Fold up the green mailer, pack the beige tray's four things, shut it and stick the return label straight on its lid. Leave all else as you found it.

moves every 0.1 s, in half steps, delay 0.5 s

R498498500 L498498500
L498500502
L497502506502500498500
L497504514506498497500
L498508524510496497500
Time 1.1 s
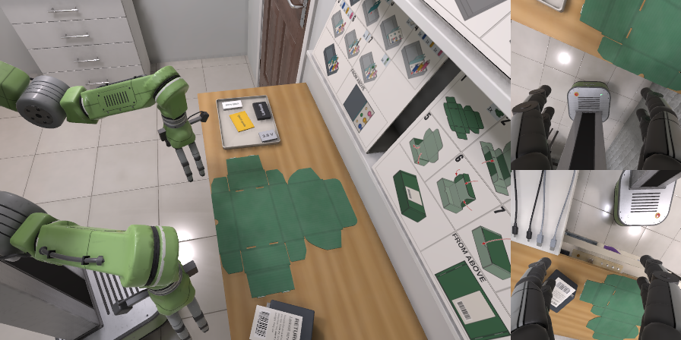C554 R468664286500600500446500584126t518426647i518574647m482574647r482426647e397623306 L456673386500600500554500416126t518574647i518426647m482426647r482574647e380626389

L499512534516494495500
L498514542519494490500
L499514550523492488500
L497516560527492488500
L498512566529492485500e474512502
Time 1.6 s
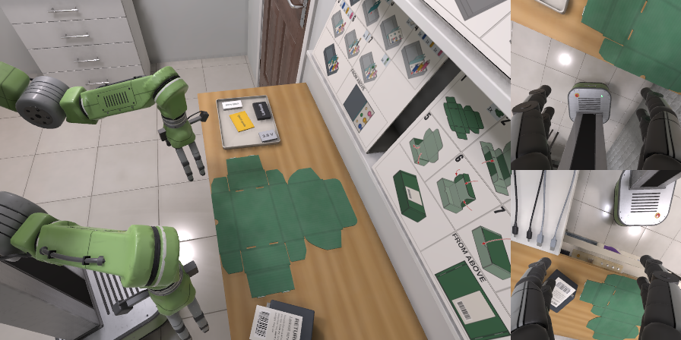C554 R468664286500600500446500584126t518426647i518574647m482574647r482426647e397623306 L456674387501600502554501416126t518574647i518426647m482426647r482574647e380626389

L499510572533492483500e470512503
L499506576536492481500e466514501
L499500578540492476500e462518501
L499490578540496472500e456520502
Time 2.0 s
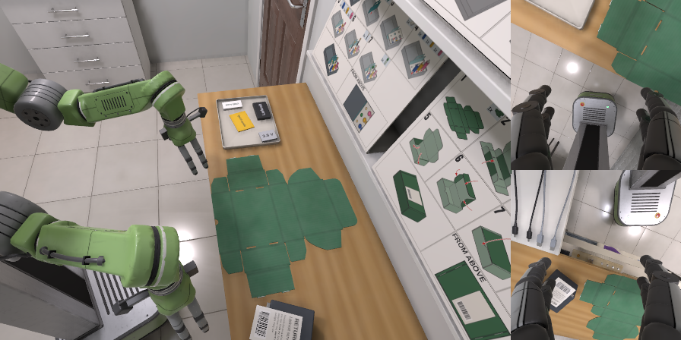C554 R468664286500600500446500584126t518426647i518574647m482574647r482426647e397623306 L456677396506599515559509420126t518574647i518426647m482426647r482574647e377629389

L499482574541498470500e452520502
L500474570543502468500e450518501
L502466562543506466500e446516501
L503458550541512464500e442514501
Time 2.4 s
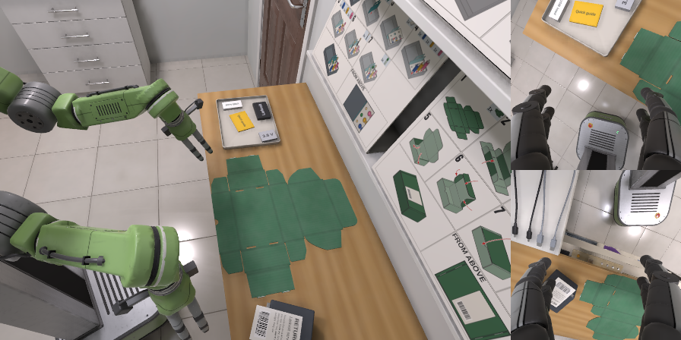C554 R468664286500600500446500584126t518426647i518574647m482574647r482426647e397623306 L457679410514593535564518426126t518574647i518426647m482426647r482574647e371632390

L503452534541518464500e438512500
L503450516539524462500e436512500
L508446497535530463500e436510500
L530424479528536457500e456504500
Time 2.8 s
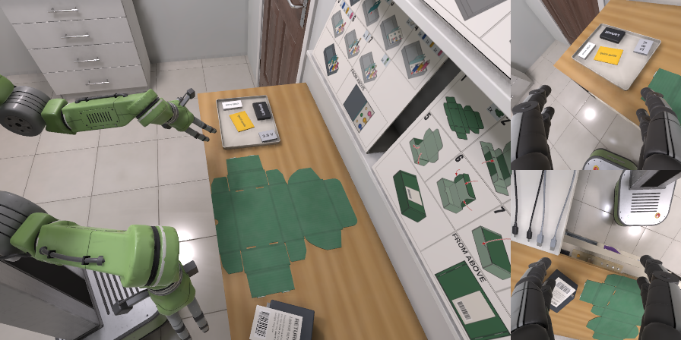C554 R468663286500600500446500584126t518426647i518574647m482574647r482426647e397623306 L458676427529574560571525434126t518574647i518426647m482426647r482574647e361636390

L557394461522540450500e482500500
L569380444515546448500e498498500
R498500500 L566386428512552453500e502498500
L553402415509556461500e502500500
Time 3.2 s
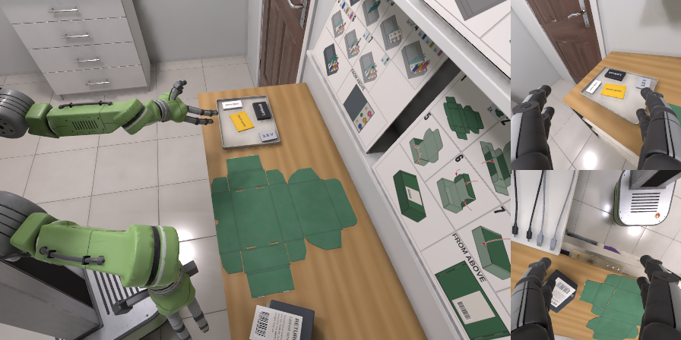C554 R468663286500600500446500584126t518426647i518574647m482574647r482426647e397623306 L460666437551544574571526435126t518574647i518426647m482426647r482574647e349638390

L541418402505560471500e502500500
L529436395504562482500e504500500
L518456392505562491500e504500502
L508480393504562504500e504500502
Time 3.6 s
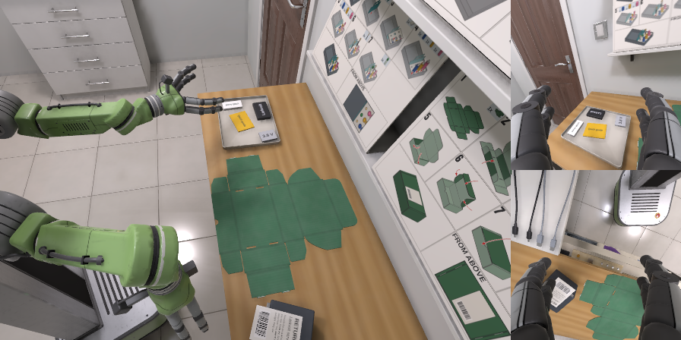C554 R468663286500600500446500584126t518426647i518574647m482574647r482426647e397623306 L471643429581505558557516419126t518574647i518426647m482426647r482574647e343638390

L499502398503558514500e504500502
L492522410502554526500e508500501
L491526426503548532500e518498502
L493526446501540538500e529494505
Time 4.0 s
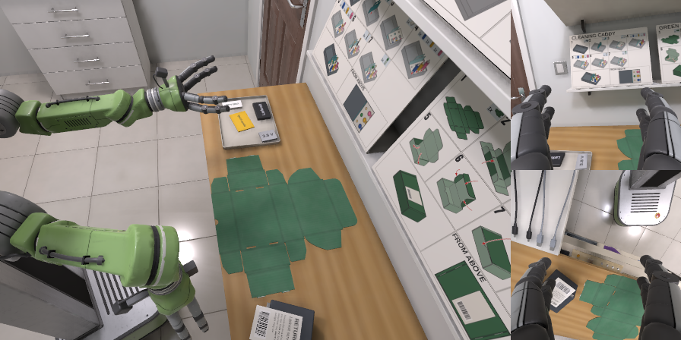C554 R468664286500600500446500584126t518426647i518574647m482574647r482426647e397623306 L482625408597484520522510403126t518574647i518426647m482426647r482574647e344638390

L491532467502530544500e533492507
L487534491500520548500e535490507
Re500502500 L483532514497510553500e535484509
L479528532495498555500e535482511
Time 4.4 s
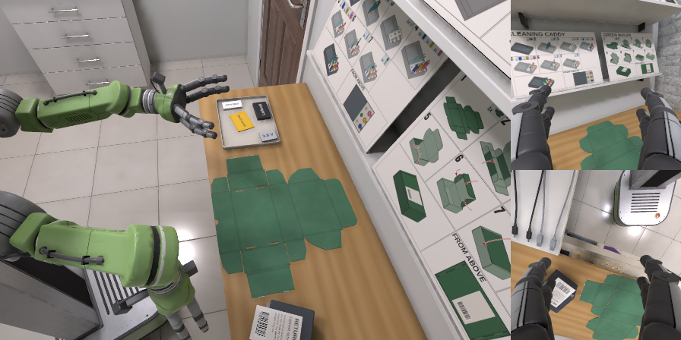C554 R468664286500600500446500584126t518426647i518574647m482574647r482426647e397623306 L482626385597493479480512403126t518574647i518426647m482426647r482574647e345638390

L474528547495490555500
L471526559499482554500
L466520567501476552500e531486511
L462516574502470548500
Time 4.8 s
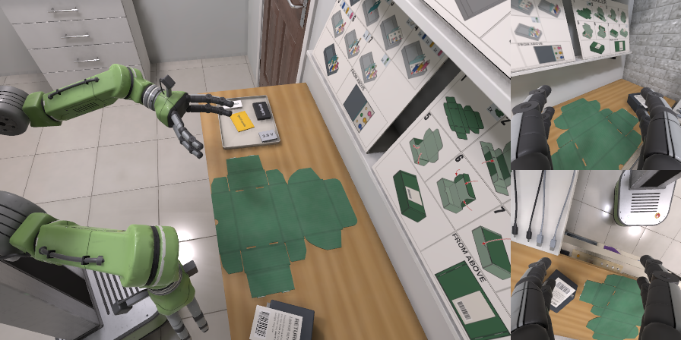C554 R468664286500600500446500584126t518426647i518574647m482574647r482426647e397623306 L480634377588522458456502410126t518574647i518426647m482426647r482574647e351636392

L461510580506466544500
L457506580508464541500e523480512
L455500580507462537500e521486512
L455494578509462531500e521488510
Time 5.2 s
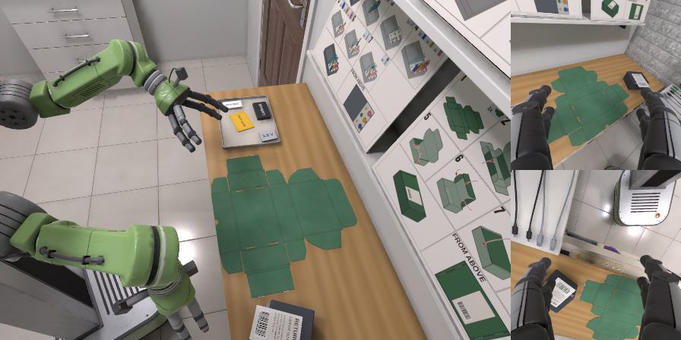C554 R468664286500600500446500584126t518426647i518574647m482574647r482426647e397623306 L475641387575554462465483408126t518574647i518426647m482426647r482574647e357632394

L457492574510462527500e519488510
L458488568510464523500
L459484562510466519500
L461486556510470517500e511486507
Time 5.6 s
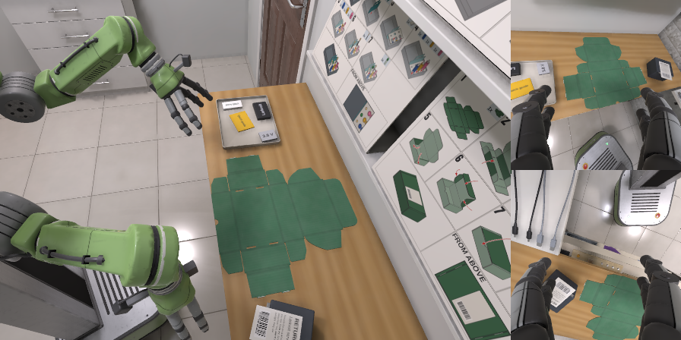C554 R468664286500600500446500584126t518426647i518574647m482574647r482426647e397623306 L466645404561577480495478402126t518574647i518426647m482426647r482574647e361629396

L466484549509472515500e513492507
L472484541507476511500e511494507
L475488532507482507500e507494505
L480490524507486505500e504496502
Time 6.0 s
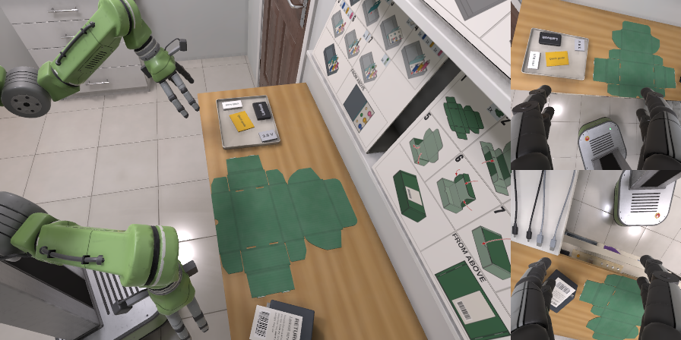C554 R468664286500600500446500584126t518426647i518574647m482574647r482426647e397623306 L457644421547588500527486405126t518574647i518426647m482426647r482574647e365626398

L485492515504490504500
hold
L496498502500498502500
hold
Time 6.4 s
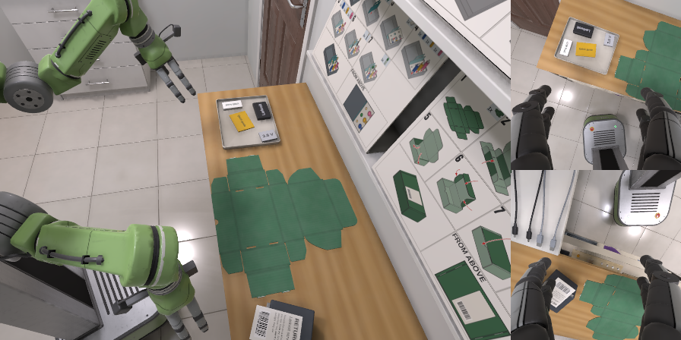C554 R468664286500600500446500584126t518426647i518574647m482574647r482426647e397623306 L449640433536592515547496412126t518574647i518426647m482426647r482574647e367624400

hold
hold
hold
L496498498
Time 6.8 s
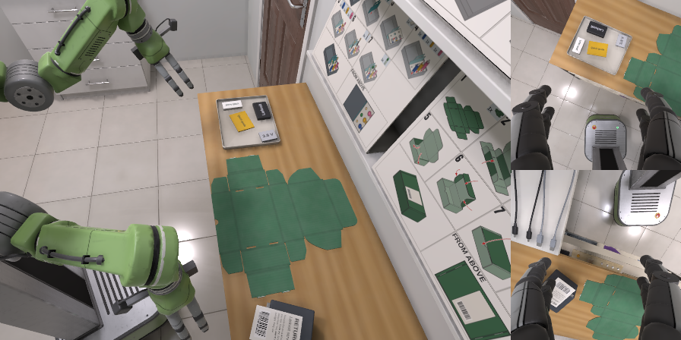C554 R468664286500600500446500584126t518426647i518574647m482574647r482426647e397623306 L446639437532593520554500416126t518574647i518426647m482426647r482574647e367623400

L494498499
hold
hold
hold
R500498500
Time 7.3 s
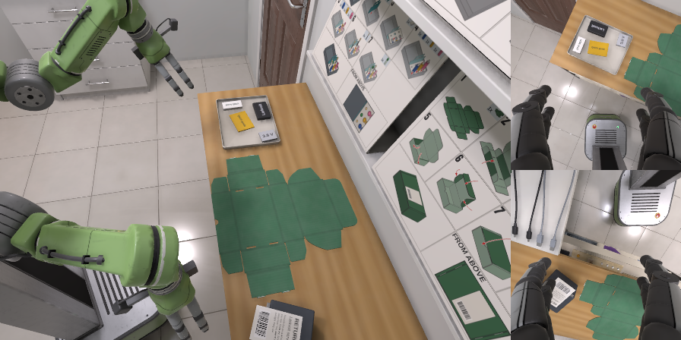C554 R468664286500600500446500584126t518426647i518574647m482574647r482426647e397623306 L446639437531593520554500416126t518574647i518426647m482426647r482574647e367623400

R502498498498500498500
R506496497494498499500
R512496497492498499500
R518494496488498497500
R526492496484498495500
R530490495481496494500
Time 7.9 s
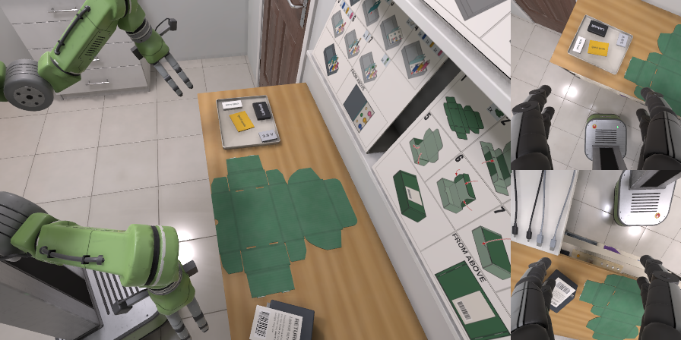C554 R468664286500600500446500584126t518426647i518574647m482574647r482426647e397623306 L446639437531593520554500416126t518574647i518426647m482426647r482574647e367623400

R534488497477494494500
R534490501475492494500
R535490505473488494500
R533494509469484495500
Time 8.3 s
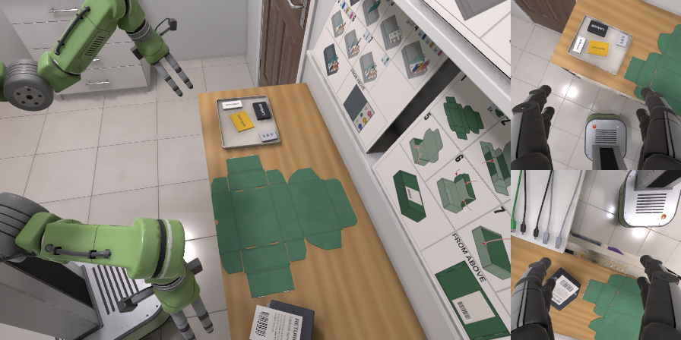C554 R471663285501600494445506583126t518426647i518574647m482574647r482426647e399624306 L446639436531593520554500416126t518574647i518426647m482426647r482574647e367623400

R527500512466482499500
R522508516464476501500
R516514521460468504500
R508520525455462508500
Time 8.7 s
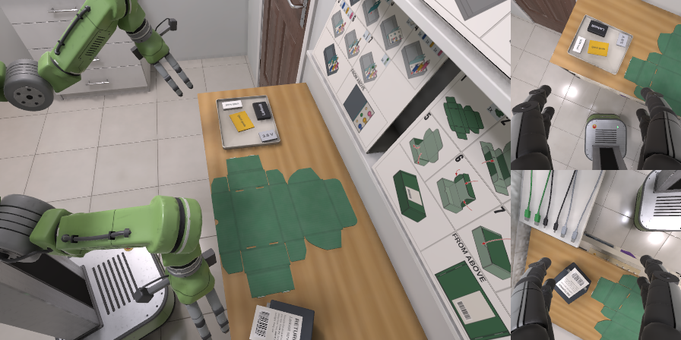C554 R479661284505597478442521579126t518426647i518574647m482574647r482426647e403625306 L446639436531593520554500416126t518574647i518426647m482426647r482574647e367623400

R503524528449456511500
R499526532445450513500
R500522542441444513500
R503518554439436512500
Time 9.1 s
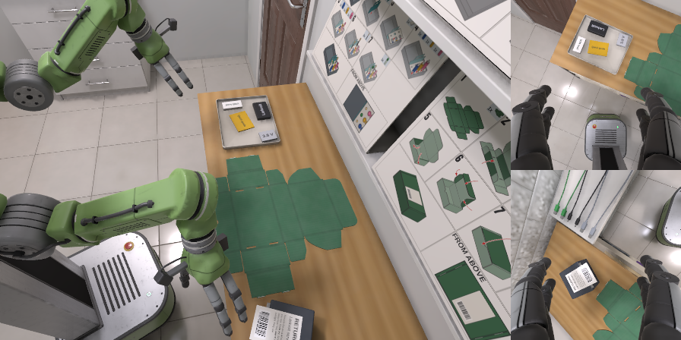C554 R485661286511589456432539562126t518426647i518574647m482574647r482426647e405626308 L446639436531593520554500416126t518574647i518426647m482426647r482574647e367623400

R508516568435428510500
R516514589434420502500
R522510614445414493500
R525508626465416485500e475508472
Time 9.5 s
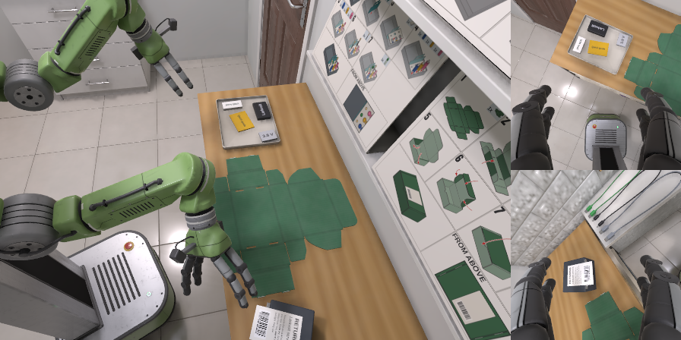C554 R487665292523569431415548520126t518426647i518574647m482574647r482426647e401630309 L446639437531593520554500416126t518574647i518426647m482426647r482574647e367623400

R524508626488424483500e482504476
R521510623509432487500e484502481
R515508623525436490500e486502483
R507504622536440495500
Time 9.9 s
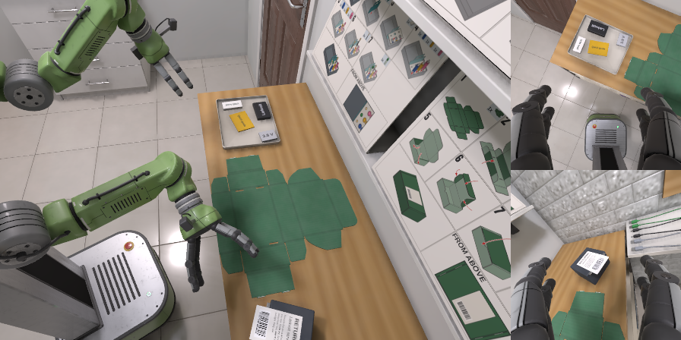C554 R491668307558535427419536453126t518426647i518574647m482574647r482426647e394633306 L446639437531593520554500416126t518574647i518426647m482426647r482574647e367623400

R497502621542442498500
R485500622547442504500
R471496623549442510500
R455492621550442516500
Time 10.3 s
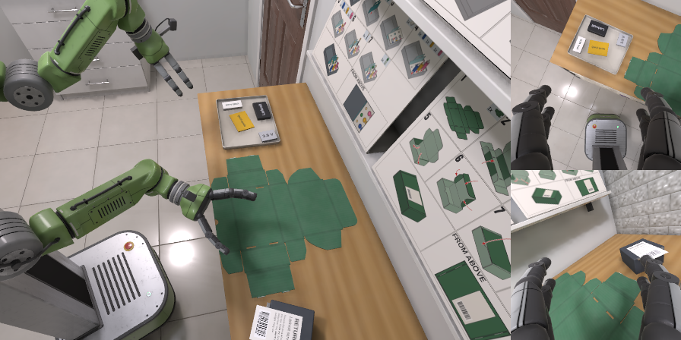C554 R497669332590518461457532416126t518426647i518574647m482574647r482426647e390635302 L446639437531593520554500416126t518574647i518426647m482426647r482574647e367623400

R444488614548442518500
R435484604544440520500
R432478593538442521500
R433472578532444519500
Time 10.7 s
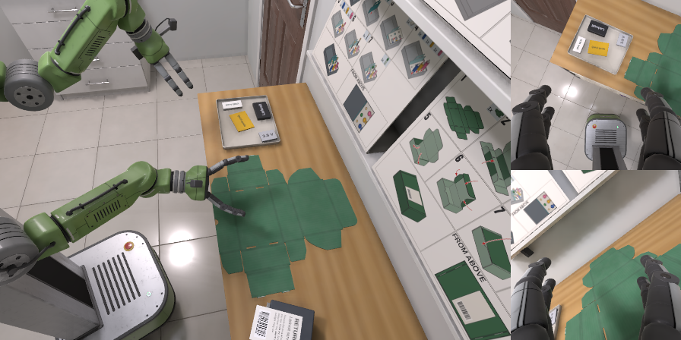C554 R497671364597519513500558419126t518426647i518574647m482574647r482426647e389636299 L446639437531593520554500416126t518574647i518426647m482426647r482574647e367623400

R441468564527446514500e501500510 Le500498500
R452464549523450506500
R465458535518454496500
R478452520515456489500
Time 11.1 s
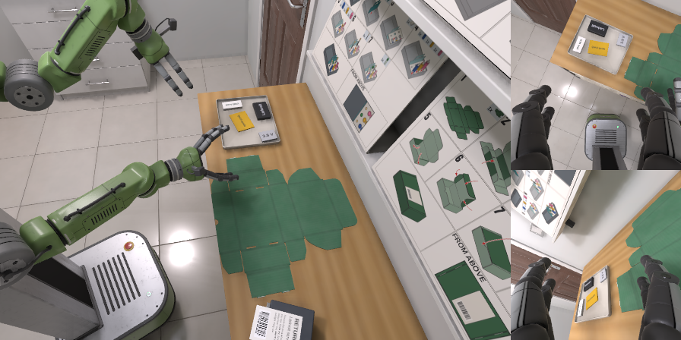C554 R485669390580518558520582447126t518426647i518574647m482574647r482426647e387637298 L446639437531593520554500416126t518574647i518426647m482426647r482574647e367623400

R489450507512460481500
R494446497512462475500
R493446493509462471500
R487452491505462469500
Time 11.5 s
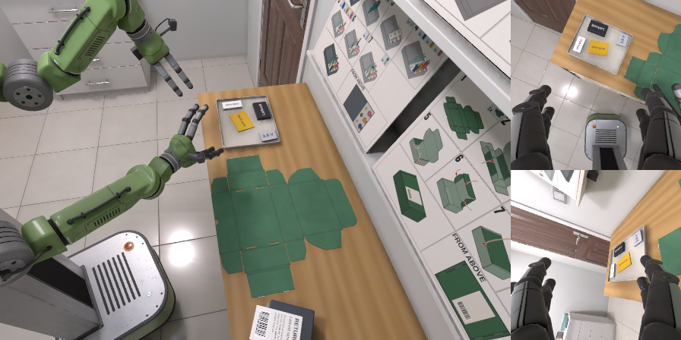C554 R471664406550511586527592473126t518426647i518574647m482574647r482426647e387637299 L446639437531593520554500416126t518574647i518426647m482426647r482574647e367623400

R477460492499460468500
R467472495489456471500
R462488499474454474500
R462506499458456478500
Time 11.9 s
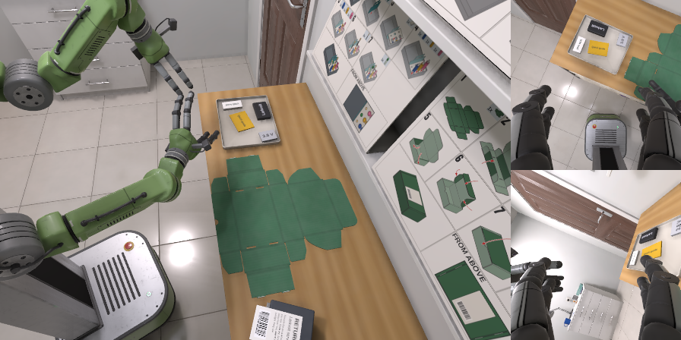C554 R466654409522498597544589491126t518426647i518574647m482574647r482426647e391639304 L446639437531593520554500416126t518574647i518426647m482426647r482574647e367623400

R471522495442464479500
R491528487432476480500e541482526 Le500498500
R510522479432490482500e537480527
R526512474436504482500e530478525
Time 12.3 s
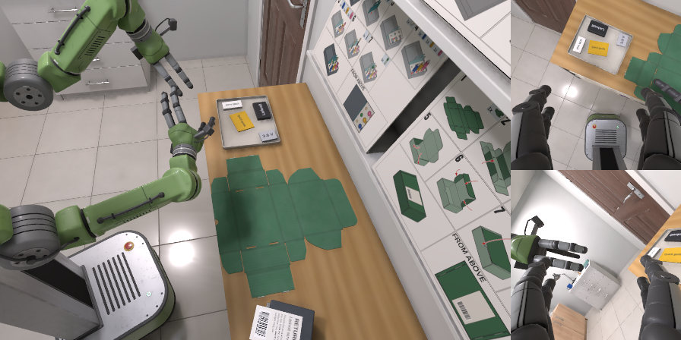C554 R459647409491499600563577506126t518426647i518574647m482574647r482426647e398638308 L446639437531593520554500416126t518574647i518426647m482426647r482574647e367623400

R537504469440514481500e526476526 Le502504502
R545494464446520481500e522478524
R549484463452526480500e518482522
R551474463458530478500e516482523
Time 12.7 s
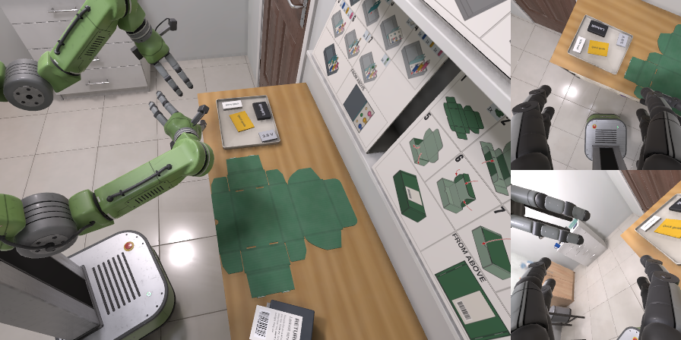C554 R452653407469540586574568495126t518426647i518574647m482574647r482426647e406635313 L446639437531593520554500416126t518574647i518426647m482426647r482574647e367623400

R547468462464530479500e514484521
R543462464470530479500
R539460466476530480500
R535458469480528482500
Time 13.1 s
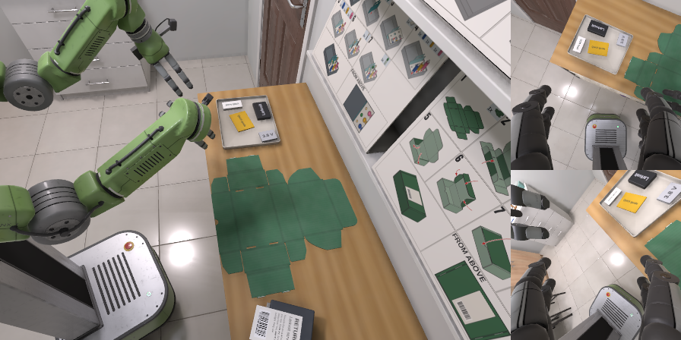C554 R460656400483577562579548463126t518426647i518574647m482574647r482426647e411630318 L446639437531593520554500416126t518574647i518426647m482426647r482574647e367623400

R530462471484526483500
R522466476489522487500
R516472478491518489500
R512476483493514491500
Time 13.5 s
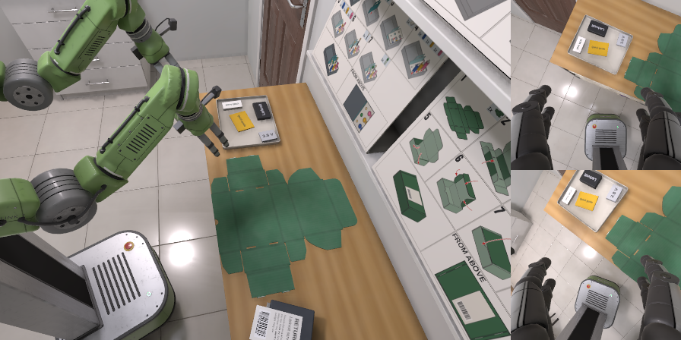C554 R471651391507592540573522435126t518426647i518574647m482574647r482426647e413627322 L446639437531593520554500416126t518574647i518426647m482426647r482574647e367623400

R509482489495510492500e505500506
R503490494e504502504
Re504502502
hold
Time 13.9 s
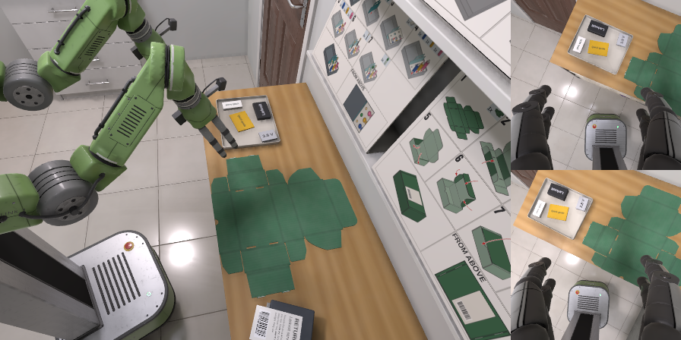C554 R478644385523594527562507422126t518426647i518574647m482574647r482426647e414624324 L446639437531593520554500416126t518574647i518426647m482426647r482574647e367623400

R498500498
hold
hold
hold
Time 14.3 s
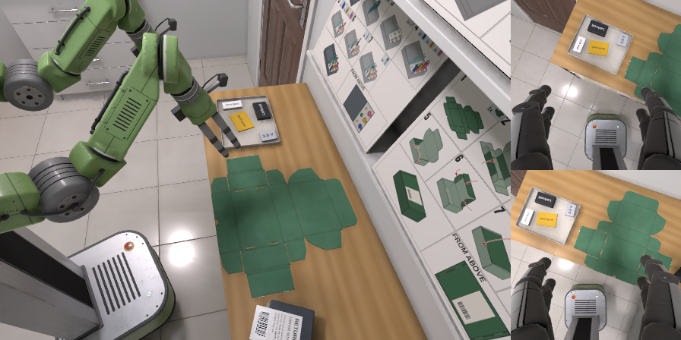C554 R481639382531593520554500416126t518426647i518574647m482574647r482426647e414623325 L446639437531593520554500416126t518574647i518426647m482426647r482574647e367623400

R496498498
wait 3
Lt500502499i500498499m500498499r500502499
Lt500510495i500490495m500490495r500510495
Lt500519488i500480489m500480489r500520489
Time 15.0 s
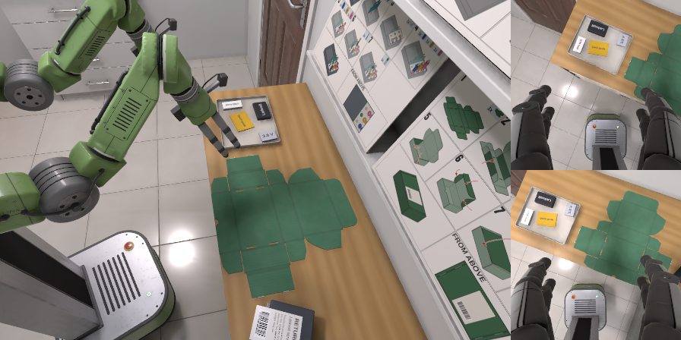C554 R481639382531593520554500416126t518426647i518574647m482574647r482426647e414623325 L446639437531593520554500416126t518574647i518426647m482426647r482574647e367623400

Lt500523483i500475484m500475484r500525484
Lt500518485i500480486m500480486r500520486
hold
hold
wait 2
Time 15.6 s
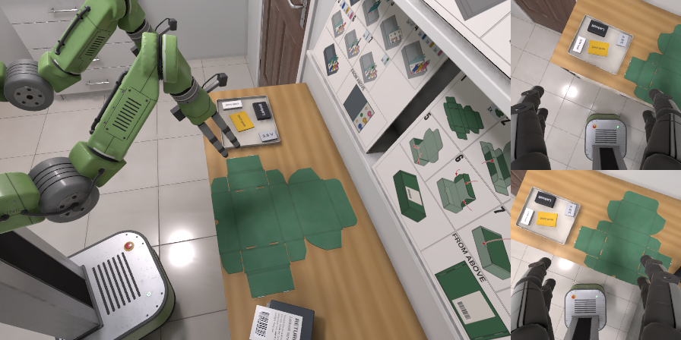C554 R481639382531593520554500416126t518426647i518574647m482574647r482426647e414623325 L446639437531593520554500416126t518587639i518413640m482413640r482587640e367623400

Rt500498499i500502499m500502499r500498499
Rt500490495i500510495m500510495r500490495
Rt500481488i500520489m500520489r500480489
Rt500477483i500525484m500525484r500475484
Rt500481485i500520486m500520486r500480486
Rt500490491
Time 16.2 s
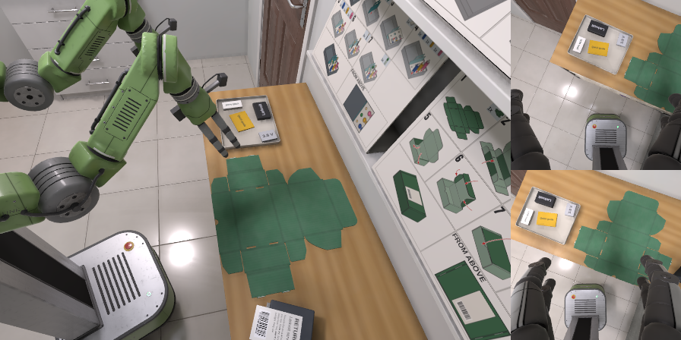C554 R481639382531593520554500416126t518426647i518574647m482574647r482426647e414623325 L446639437531593520554500416126t518601627i518398629m482398629r482602629e367623400

hold
Rt500500499
hold
B501499495
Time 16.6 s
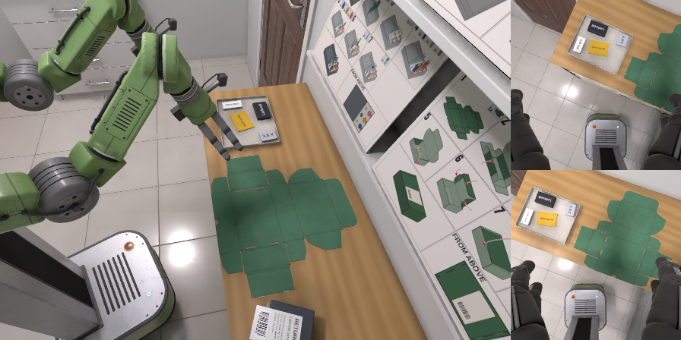C554 R481639382531593520554500416126t518405633i518595635m482595635r482405635e414623325 L446639437531593520554500416126t518601627i518398629m482398629r482602629e367623400

B504498483
L500498498 B507497466
B510495451
B512493440
B514492434
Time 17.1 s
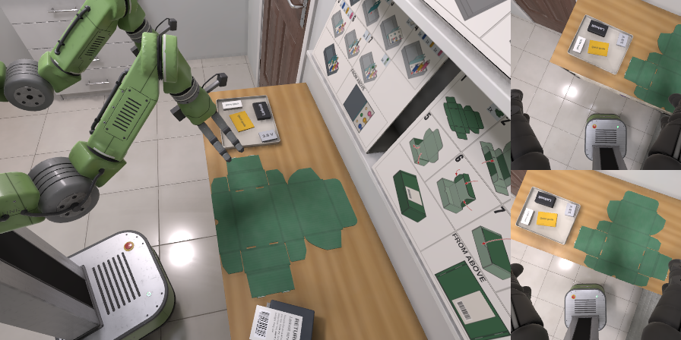C554 R481639382531593520554500416126t518399627i518602629m482602629r482398629e414623325 L446639437531593520554500416126t518601627i518398629m482398629r482602629e367623400

B514492433
B513493436
B511494445
B509495458
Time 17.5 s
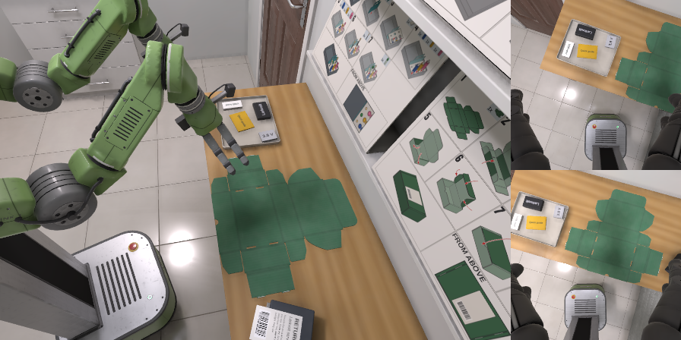C554 R485639373533593518548500412126t518399627i518602629m482602629r482398629e416623320 L454639430533593517548500412126t518601627i518398629m482398629r482602629e376623399

B505497475
B502499490
hold
hold
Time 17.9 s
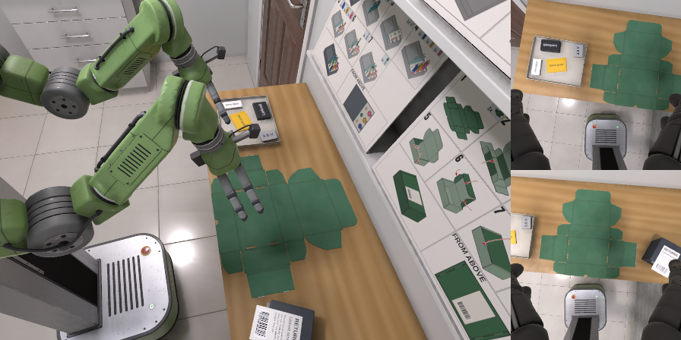C554 R498639343535593510528500404126t518399627i518602629m482602629r482398629e418623308 L481639405535593510528500404126t518601627i518398629m482398629r482602629e394623393

R498498501500502500500
hold
hold
hold
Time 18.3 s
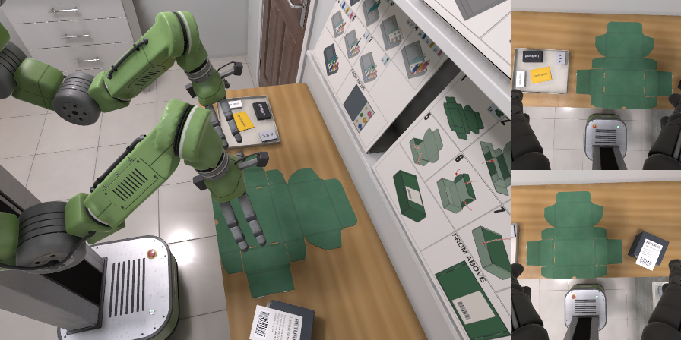C554 R501639330536593507520500402126t518399627i518602629m482602629r482398629e418623302 L489639394536593507519500402126t518601627i518398629m482398629r482602629e401623389

hold
hold
hold
R498502501 L498502501
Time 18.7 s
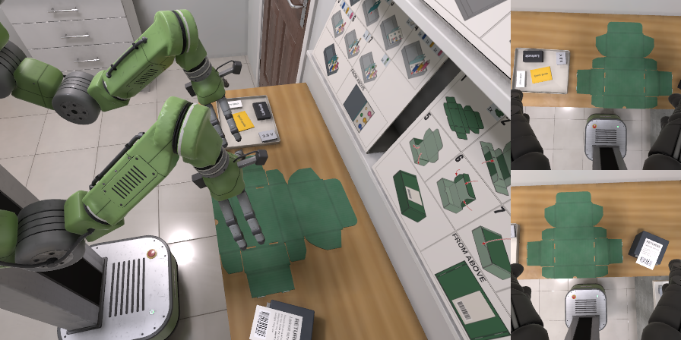C554 R500639331536593507519500402126t518399627i518602629m482602629r482398629e418623302 L488639394536593507519500402126t518601627i518398629m482398629r482602629e401623389

R497512499e503512501 L498512501e503512501
R499524498e503526501 L497524499e503526501
R499534498e503536501 L497534499e502536499
R498542501e500542500 L499542498e500542500
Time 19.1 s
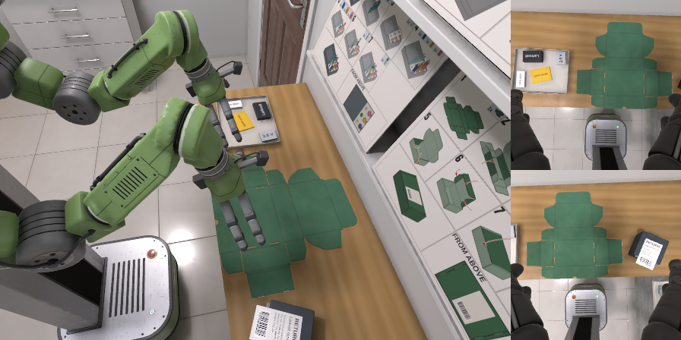C554 R501639330536593507519500402126t518399627i518602629m482602629r482398629e418623302 L488639394536593507519500402126t518601627i518398629m482398629r482602629e401623389

R497552499e497548499 L497552499e498548501
R497550499e499548498 L497552499e498548501
R498542501e500544500 L498544501e502544499
R498540501e503542501 L498540501e503542501
